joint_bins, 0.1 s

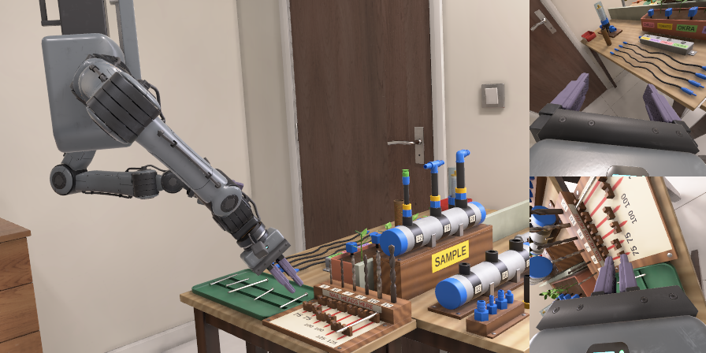R joints 54 82 -102 121 -9 -40 0, 404 -388 865, 57 -4 -82, -82 -13 -56, 12. L joints -37 19 -29 133 34 -20 143, 375 181 957, 94 -1 -35, -19 -85 -49, 94. Torso joints 482. Base. Camera 143 -1583 1294, 18 97 -15, 98 -19 -7

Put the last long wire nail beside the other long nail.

132 126 108 135 162 124 79 33 128 128 128 129 128 127 127 255 126 128 128 128
